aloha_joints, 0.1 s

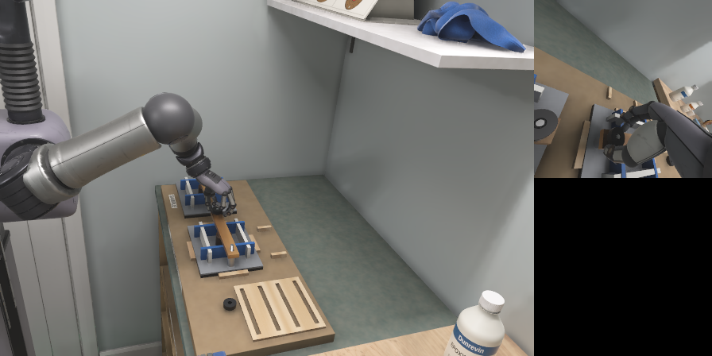R joints 123 13 56 112 81 77 -50, 460 6 93, 0 1 -100, 83 -56 -1, 32, tips 13 17 104, 20 62 105, 5 61 105, -8 34 55. Torso joints 730. Base. Camera 236 -925 679, 31 84 -45, 95 -31 9
[2.141, 0.221, 0.976, 1.956, 1.415, 1.352, -0.878, 0.40, 0.013, 0.017, 0.104, 0.020, 0.062, 0.105, 0.005, 0.061, 0.105, -0.008, 0.034, 0.055, 0.730, 0.000, 0.000, 0.000]

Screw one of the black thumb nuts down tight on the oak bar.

[2.189, 0.434, 0.905, 2.133, 1.128, 0.985, -1.360, 0.33, 0.013, 0.017, 0.105, 0.020, 0.058, 0.105, 0.005, 0.058, 0.105, -0.008, 0.034, 0.055, 0.730, 0.000, 0.000, 0.000]
